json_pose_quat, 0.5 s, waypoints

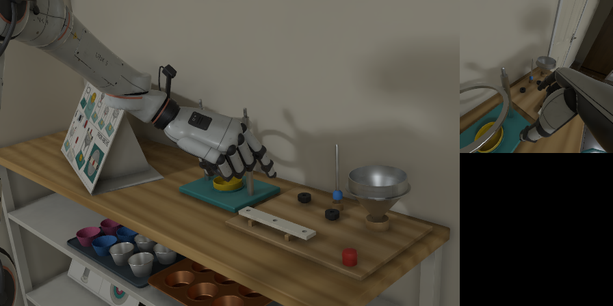R 583 377 107, 41 26 -87, 65 -76 8, 84, tips 21 -5 177, 21 139 178, 9 62 105, -14 57 94, -30 56 85. Camera 171 -675 539, 33 88 -33, 92 -38 -8
{"arm": {"position": [0.583, 0.377, 0.107], "rotation": [0.049, -0.905, -0.343, -0.247], "gripper": 0.084, "thumb": [0.021, -0.005, 0.177], "index": [0.021, 0.139, 0.178], "middle": [0.009, 0.062, 0.105], "ring": [-0.014, 0.057, 0.094], "little": [-0.030, 0.056, 0.085]}}

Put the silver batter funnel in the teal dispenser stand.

{"arm": {"position": [0.710, 0.248, 0.158], "rotation": [0.014, -0.830, -0.550, -0.091]}}
